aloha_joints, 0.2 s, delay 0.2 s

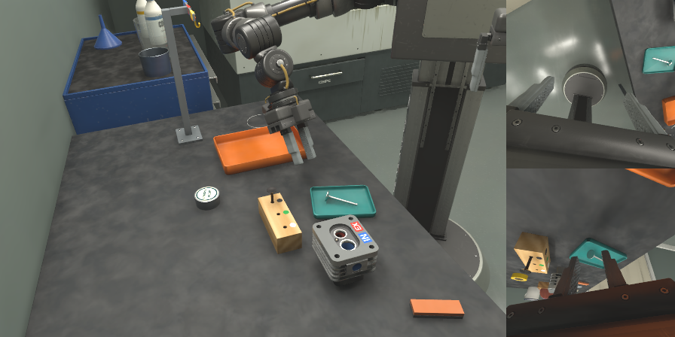R joints 54 65 -51 116 -69 -7 67, 506 -325 78, 35 42 -83, -88 44 -15, 35. L joints 143 -5 -139 97 -30 47 -166, 503 39 275, 0 0 -100, 0 -100 0, 110. Torso joints 738. Camera 1239 -145 566, -76 -32 -56, -34 94 -7
[2.500, -0.089, -2.429, 1.691, -0.520, 0.821, -2.896, 1.00, 0.949, 1.130, -0.883, 2.029, -1.197, -0.121, 1.162, 0.32, 0.738]

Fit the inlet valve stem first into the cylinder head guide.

[2.502, -0.091, -2.424, 1.693, -0.521, 0.822, -2.891, 1.00, 1.351, 0.817, -1.283, 1.557, -1.427, 0.121, 0.784, 0.32, 0.738]
